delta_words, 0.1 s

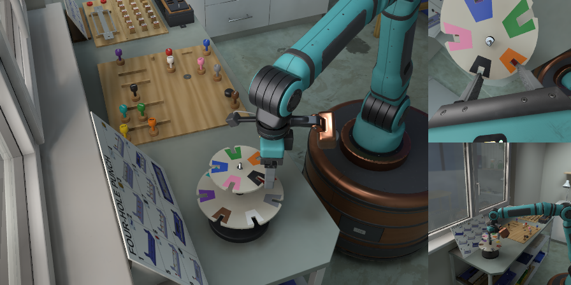R 107 770 695, 0 100 0, 6 0 100, 76. Camera 956, -2 70 71, 100 2 0

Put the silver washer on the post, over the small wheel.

R right 5 up 7 away 1 tipaway 0
